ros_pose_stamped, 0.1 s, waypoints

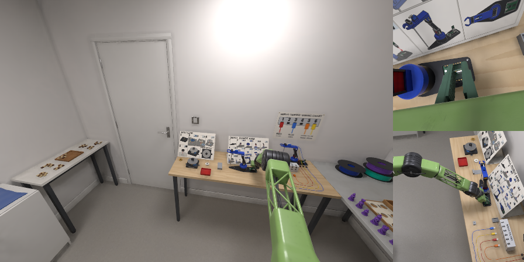R 1266 -158 37, 62 0 -79, 0 -100 0, 15. Base. Camera 30 211 970, 89 16 -42, 18 -98 0
pose: {position: {x: 1.2657, y: -0.1576, z: 0.0375}, orientation: {x: 0.945, y: -0.002, z: 0.326, w: 0.001}}
gripper: {position: 0.0145}
base: {forward: 0.0000, left: 0.0000, turn_left: 0.000}

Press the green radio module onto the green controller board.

pose: {position: {x: 1.2657, y: -0.1576, z: 0.0295}, orientation: {x: 0.948, y: -0.001, z: 0.317, w: 0.000}}
gripper: {position: 0.0000}
base: {forward: 0.0000, left: 0.0010, turn_left: 0.000}
